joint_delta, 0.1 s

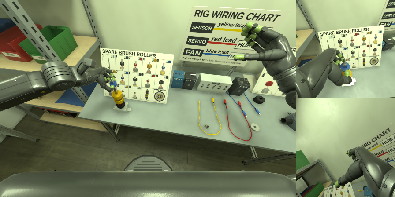R joints 152 25 145 128 112 96 85, 410 -298 438, 46 89 0, 82 -42 39, 96, tips 15 -12 123, 21 106 124, 4 106 125, -13 107 122, -28 104 102. L joints 71 68 -76 128 -124 50 -98, 428 159 223, 3 -53 -85, -100 -5 0, 17, tips 17 -24 107, 17 -68 108, 6 -45 63, -10 -43 56, -22 -42 51. Torso joints 388. Base. Head 0 54. Camera 64 0 620, 58 0 -81, 0 -100 0

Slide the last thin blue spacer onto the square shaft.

R499501501500500501499500t500500500 L460494463486423454529485t499496498i501508497m500500500r500500500l500500500 B500500500 E499499
